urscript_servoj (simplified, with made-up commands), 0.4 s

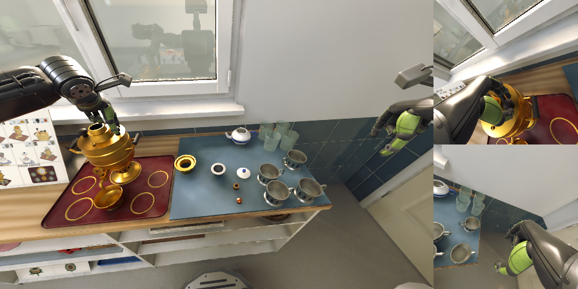R joints 124 93 -84 124 79 -105 52, 341 -442 302, -1 -1 -100, 88 -48 0, 38, tips 15 10 124, 15 84 125, 6 43 74, -10 40 66, -22 39 60. L joints 116 52 -105 98 71 -82 73, 553 298 244, 0 0 -100, -89 -45 0, 22, tips 15 -28 124, 24 -65 125, 7 -65 125, -10 -40 66, -21 -39 59. Torso joints 330. Base. Head -6 42. Camera 104 -9 545, 74 -7 -67, -10 -100 0
right: servoj([2.1695, 1.6188, -1.4707, 2.1655, 1.3727, -1.8244, 0.9133])
right: rq_move(154)
right: set_thumb([0.015, 0.010, 0.124])
right: set_index([0.015, 0.084, 0.125])
right: set_middle([0.006, 0.043, 0.074])
right: set_ring([-0.010, 0.040, 0.066])
right: set_little([-0.022, 0.039, 0.060])
left: servoj([2.0275, 0.9042, -1.8328, 1.7113, 1.2463, -1.4333, 1.2717])
left: rq_move(197)
left: set_thumb([0.015, -0.028, 0.124])
left: set_index([0.024, -0.065, 0.125])
left: set_middle([0.007, -0.065, 0.125])
left: set_ring([-0.010, -0.040, 0.066])
left: set_little([-0.021, -0.039, 0.059])
set_torso([0.330])
set_base([0.000, 0.000, 0.0000])
set_head([-0.0989, 0.7353])

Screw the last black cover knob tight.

right: set_thumb([0.015, 0.011, 0.124])
right: set_index([0.015, 0.083, 0.125])
right: set_middle([0.006, 0.043, 0.075])
right: set_little([-0.021, 0.039, 0.060])
left: servoj([1.9984, 0.9793, -1.7857, 1.7067, 1.3188, -1.2899, 0.9431])
left: rq_move(247)
left: set_thumb([0.017, -0.049, 0.117])
left: set_index([0.023, -0.057, 0.122])
left: set_middle([0.005, -0.054, 0.121])
left: set_ring([-0.010, -0.040, 0.063])
left: set_little([-0.021, -0.039, 0.056])
